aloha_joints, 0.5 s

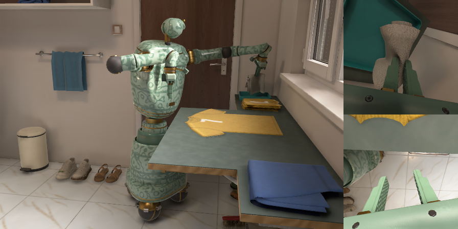R joints 110 73 -85 132 140 -120 55, 387 -302 950, -1 0 -100, 71 -70 -1, 44. L joints 117 64 -97 63 144 -156 -71, 477 594 984, -33 24 -91, -67 62 41, 9. Torso joints 226. Base. Camera 1458 -1606 1289, -61 75 -26, 78 63 1
[2.038, 1.119, -1.701, 1.107, 2.522, -2.728, -1.235, 0.08, 1.913, 1.283, -1.482, 2.304, 2.448, -2.094, 0.958, 0.40, 0.226, 0.000, 0.000, 0.000]

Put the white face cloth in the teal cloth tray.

[2.054, 1.117, -1.804, 1.142, 2.388, -2.648, -1.542, 0.05, 1.909, 1.283, -1.482, 2.304, 2.444, -2.091, 0.956, 0.40, 0.227, 0.000, 0.000, 0.000]
